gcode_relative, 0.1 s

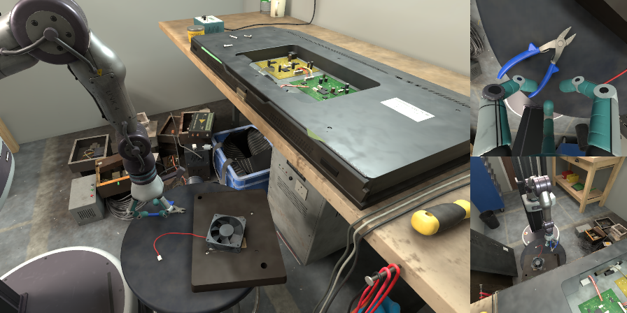R 393 -4 544, -1 0 -100, -36 -93 0, 33, tips 0 -24 111, 20 12 111, -20 12 111. Camera 404 -490 1086, 32 70 -63, 91 -42 -1

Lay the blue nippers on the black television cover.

G91 G1 X-0.9 Y0.4 Z-2.0 A0.0 B0.0 C0.0 S33.3
